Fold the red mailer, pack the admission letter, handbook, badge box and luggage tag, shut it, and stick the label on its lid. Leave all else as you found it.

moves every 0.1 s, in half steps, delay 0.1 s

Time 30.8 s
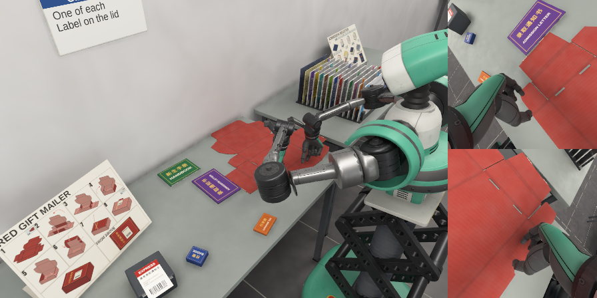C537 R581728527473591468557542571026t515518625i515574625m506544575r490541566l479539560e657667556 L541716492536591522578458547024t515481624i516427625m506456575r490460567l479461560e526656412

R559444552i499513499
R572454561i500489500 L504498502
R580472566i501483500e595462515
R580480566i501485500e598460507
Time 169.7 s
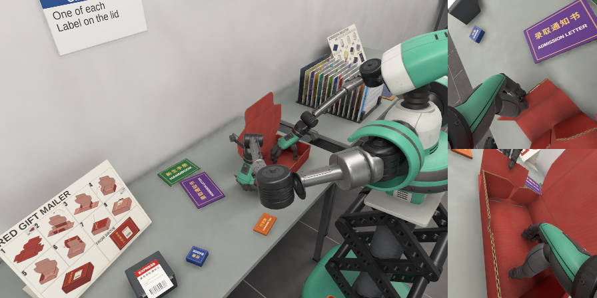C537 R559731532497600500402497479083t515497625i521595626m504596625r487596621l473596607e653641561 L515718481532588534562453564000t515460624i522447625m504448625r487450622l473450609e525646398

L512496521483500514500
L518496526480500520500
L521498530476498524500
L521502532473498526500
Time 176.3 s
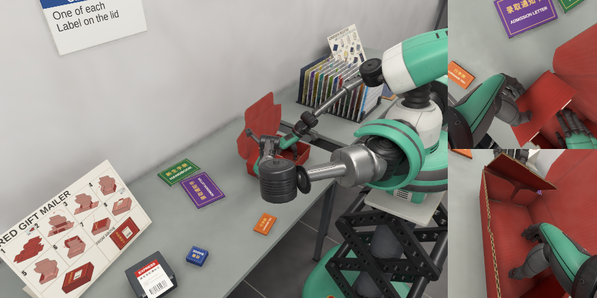C537 R559731533497600500402497479083t515497624i521595626m504596625r487596621l473596607e653640561 L535711498543562566559426532044t515482624i521423625m504423625r487423621l473421609e526637394

L517514514486490525500t500507500i500496500m500496500r500496500l500497500e489488549
L515512510481488530500t500505500e490484563
L513512507479484532500i500498500
L514514505479484532500t499500500i500501500m500501500r500501500e496526564
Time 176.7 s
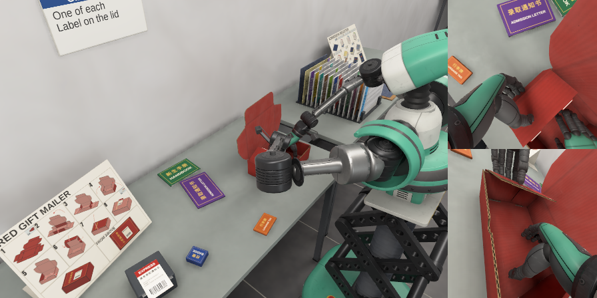C537 R559731532497600500402497479083t515497624i521595626m504596625r487596621l473596607e653641561 L538714501529572563567437540058t516491624i521418625m504418625r487418621l472416609e524636404

L514518505479488528500i500501500m500501500l500501500e501568552
L510522505480488522500t499497500i500502500m500502500r500502500l500502500e506586543
L504526502484490517500t499496500e509574533
L502526502487492513500t500488500i500505500m500503500r500504500l500504500e511558527
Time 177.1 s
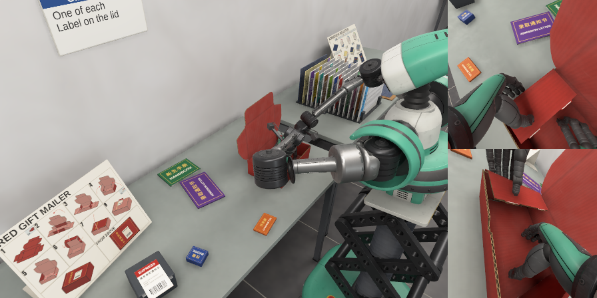C537 R559731533497600500402497479083t515497624i521595626m504596625r487596621l473596607e653641561 L540717501509584554572457554057t516491624i521419625m504419625r487419621l473417609e524646415

L500526500489494511500t501481498i500509499m500505499r500506500l500505500e510546521
L498524498489494511500t500490499i500504499m500502499e510538519
L498524496489496509500t500495500i500506500m500503500r500506500l500506500e510536517
L498522496489496509500e511532515
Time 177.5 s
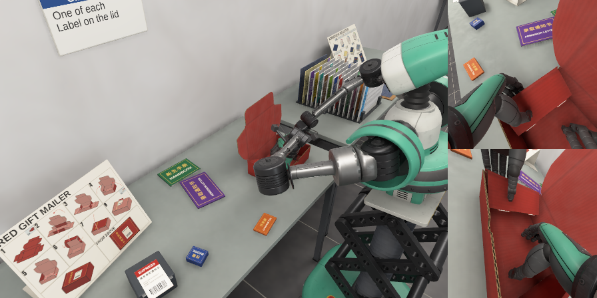C537 R559731533497600500402497479083t515497624i521595626m504596625r487596621l473596607e653641561 L540721500499588547573468561043t516482624i521423625m504423625r487424621l473422609e526655419

L499520494489494509500t499497500m500502500e510528517
L497518494489494509500e510524517
L497514494489494509500t499497500e511520515
L495514493489496507500t499495500i500503500m500503500r500503500l500503500e509518511
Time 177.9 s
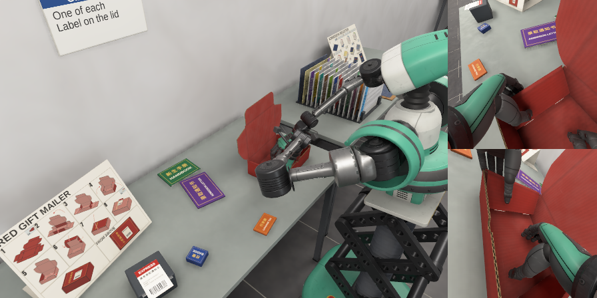C537 R559731533497600500402497479083t515497624i521595626m504596625r487596621l473596607e653641561 L540724499492591541572476565039t517480624i521428625m504425625r487428621l472426609e528661422

L495512493491498505500t499493499m500504500r500504500
L495512493494498503500t499492499i500504500m500504500r500504500l500504500
L494508495496498504500t499491498i500504499m500504499r500503500l500503500
L494506495496498504500t499490498i500505499m500504500r500503500l500503500
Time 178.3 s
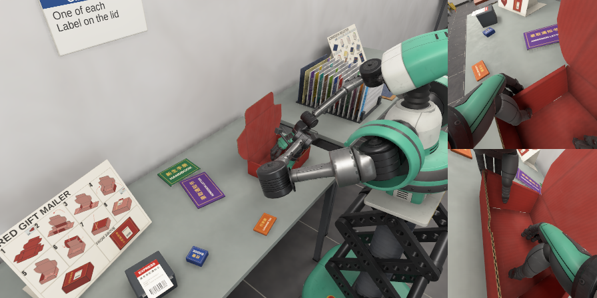C537 R559731533497600500402497479083t515497624i521595626m504596625r487596621l473596607e653641561 L540726498488592537572482567032t517477624i521431625m504429625r487432621l472430609e529663424

Lt499490498i500504499m500504500l500503500
Lt499490498i500504499m500503500r500502500
Lt499489497i500504499m500503499r500503500l500503500
Lt500488497i500505499m500503499
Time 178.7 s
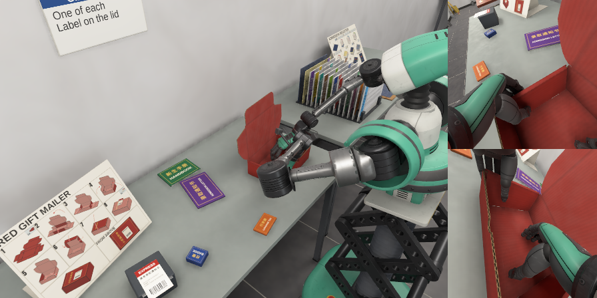C537 R559731533497600500402497479083t515497624i521595626m504596625r487596621l473596607e653641561 L540726498486592536572484568022t517472623i521436624m504433625r487435621l472433609e529663425

Lt500487497m500503500
Rt505509501 Lt500485496i500506499r500501500l500501500
Lt500484496i499507499m500503500r500502500l500502500
L494504497t500482495i499508498m500503499
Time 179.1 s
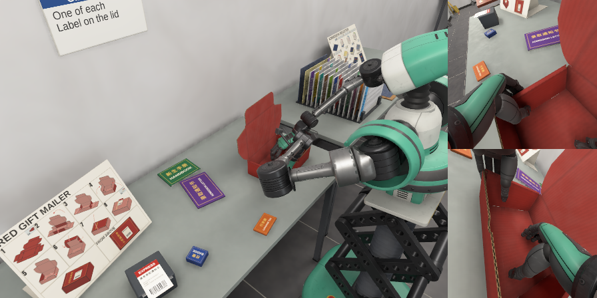C537 R559731533497600500402497479083t515498624i521595626m504596625r487596621l473596607e653641561 L540726498486592536572484568019t517471623i521437624m504437624r487438621l472436609e529663425

Lt500481494i499510497m500504499r500502500l500502500
Lt500479493i500511497m500504499r500502500l500502500
Lt501478493m500504499
Lt501477492i500512496r501503499
Lt501475491r501503499
Lt501474491i499513496m500504499
L494504497502500498500t501473490m500505498
L496502500509500493500e498508476
L496504498513500487500t502472489i500515495r500503499
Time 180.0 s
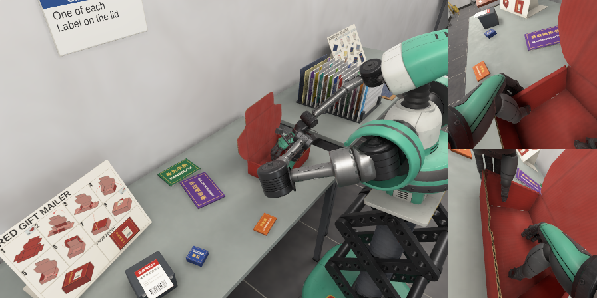C537 R559731533497600500402497479083t515498624i521595626m504596625r487596621l473596607e653641561 L540726498487592536572484568017t517470624i521438625m504438625r488440622l472439609e529663424

Rt505509502 L496504498515500485500t502471488i500515494m500506498
L496504500513500489500
Rt505509502 Lt502469487
L500502502
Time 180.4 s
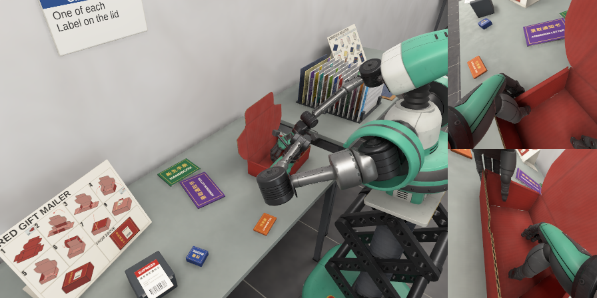C537 R559731532497600500402497479084t515497624i521595626m504596625r487596621l473596607e653641561 L539726497493589545570472566017t516471624i521439624m504439624r488440621l472439609e529664418

hold
hold
L498504500507500493500
L498504500513500489500
L498504500515500487500
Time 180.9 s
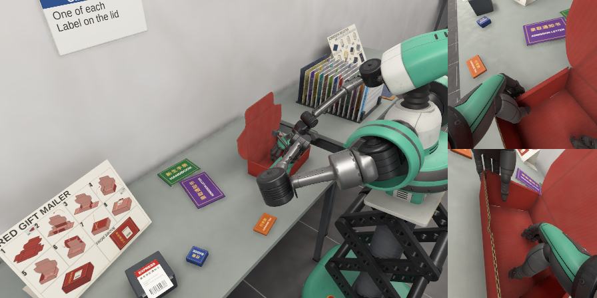C537 R559731532497600500402497479084t515497625i521595626m504596625r487596621l473596607e653641561 L539726497495588547569470565017t516471624i521439624m504439624r488440621l472439609e529664416

L498504500515500487500
Rt505509501 L500504502511500489500
L502504502507500495500
hold
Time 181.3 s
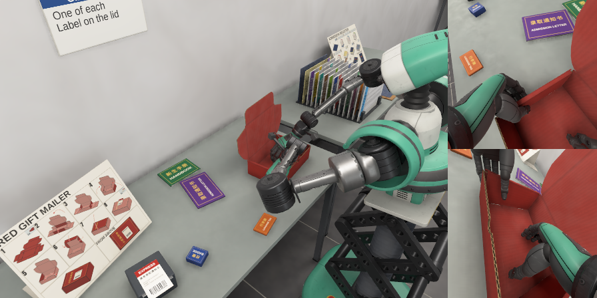C537 R559731532497600500402497479084t515497625i521595626m504596625r487596621l473596607e653641561 L539726497501584554567460562014t516469624i521440624m504439624r488441621l472439609e528664410

Rt505509501 Lt504472488i499512496
hold
hold
R500510502500502504500 L504504504496500502500
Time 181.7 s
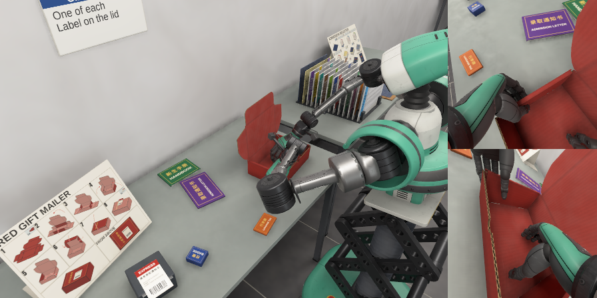C537 R559731532497600500402497479084t515497624i521595626m504596625r487596621l473596607e653641561 L539726497501584554567459562013t516467623i521440624m504439624r488441621l472439609e528664410

R498498502500502502500 L503502506489500507500
R496494502 L503502506487500511500
R496492502500500504500 L504502504489500511500
R498484500500498502500t498496500 L502502502493500507500
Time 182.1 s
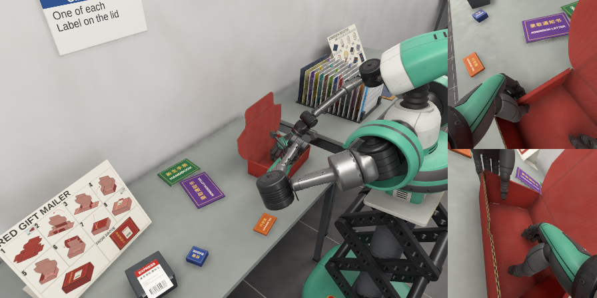C537 R558730533498600500402498479076t519504625i521595626m504596625r487596621l473596607e653641561 L539726498497587549569467564012t516467623i521440624m504439624r488441621l472439609e529665414

R496472496500494500500t496493499
R489474491500482498500 Lt504475489i499514495m501505498
R479484486502470496500t498496499e467484489
R473492483502464496500e465502489
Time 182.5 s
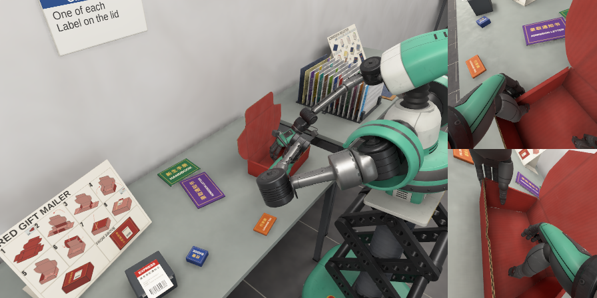C537 R557726532498600500403498474081t516499625i521595626m504596625r487596621l473596607e653638561 L539726498494589546570471565011t517466623i521439624m504439624r488441621l472439609e529665417

R474492481500462496500e471522489 Lt504472488i499517494m500509498l500504500
R476496480501462494500
R476492482502462496500
R476494482502462496500
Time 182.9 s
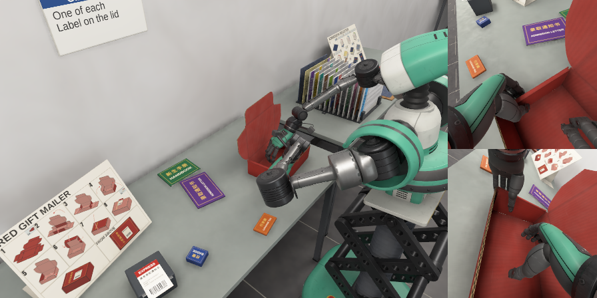C537 R552725528501600502413502450083t516498624i521595626m504596625r487596621l473596607e646641559 L539726498494589546570471565011t517466623i520440624m504440625r488442621l472442609e529665417

R475494484502462496500
R476494482502462496500
R478494482502464496500
R485496489500476498500
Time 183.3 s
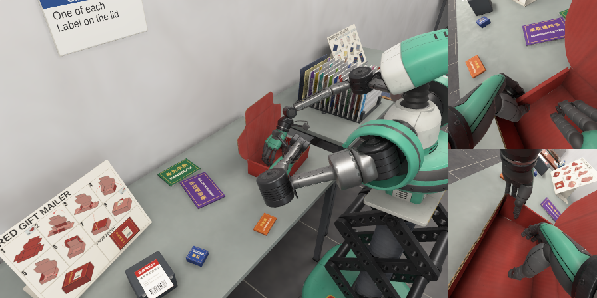C537 R547723525503600505430505429083t516498624i521595626m504596625r487596621l473596607e639647555 L539726498494589546570471565011t517466623i520440624m504441625r488442621l472443609e529665417

hold
hold
R500500500
hold
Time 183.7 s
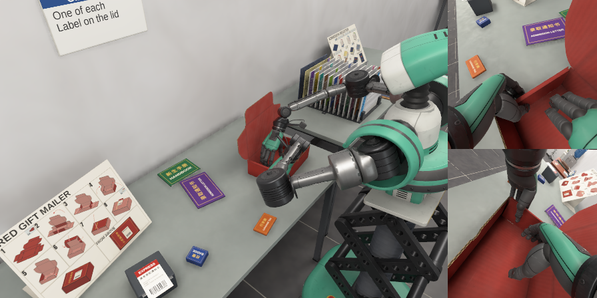C537 R545723523504600505438506422083t516498624i521595626m504596625r487596621l473596607e636649552 L539726498494589546570471565011t517466623i520441624m504441625r488442621l472443609e529665417

hold
R502500500
R502500498
R502500498
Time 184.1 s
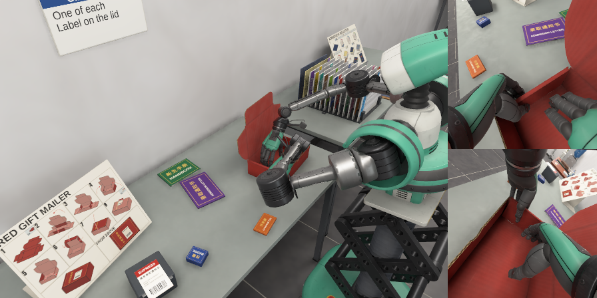C537 R546723523504600505438506422083t516498624i521595626m504596625r487596621l473596607e636648552 L539726498494589546570471565010t517466623i520441624m504441625r488442621l472443609e529665417

hold
hold
Ri500501500
Rt513507502i500507498m500503500r500501500 Lt504471487m501508496r499500500
Rt541530497i502523491m500513499r500508499l499503499
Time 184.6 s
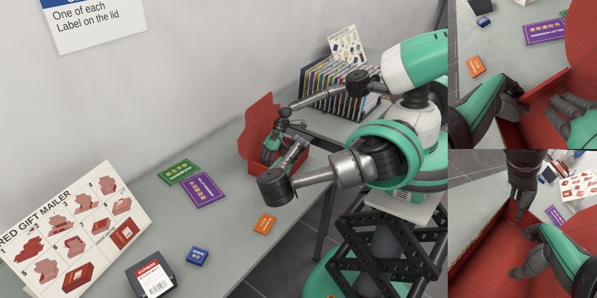C537 R546723523504600505438506422083t516498624i521596626m504596625r487596621l473596607e636648553 L539726498494589546570471565010t517466623i520441624m504441625r488442621l472443609e529665417

Rt555558481i504534483m500534494r498520497l495510494
Rt540576462i504533480m501544485r497533488l492517489
Rt499576454i504524480m501534484r496536480l490521484
Rt481550468i502513487r497521486l492517484
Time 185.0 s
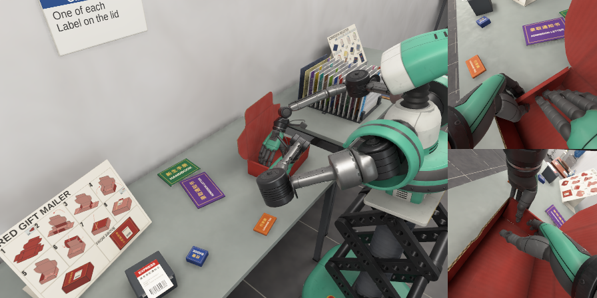C537 R546723523504600505438506422052t578567598i525634607m504635617r485625614l466610598e636648553 L539726498494589546570471565009t517465623i520440625m505441625r487442621l472443609e529665417

Rt485522485i501508491m500510492r498510491 Lt502476489i500518493m500508496r501503499l500501500
R498498498500500500500t492507495m500509492r499506494 L500502502500500498500
Rt496503498m500509491 Lt500478489i501520492m500507497
R500498498t497502500m501510490r500503497
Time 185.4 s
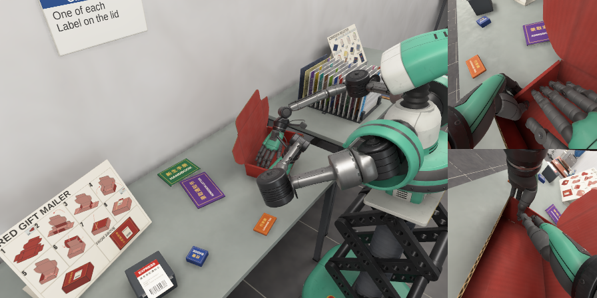C537 R546723523504600506438507422027t558603575i527644596m504646610r482643599l461620588e636648553 L539726497494589546570471566003t519460622i519440625m505443624r488444620l472444609e529665417

Ri500499501m501509490
R504498502t499500500m501509490 L502500502498500498500
R507500509m501506492 L502500502496500496500t497479490r500501500
R512500517m501507490e509494507 L500498502494500499500
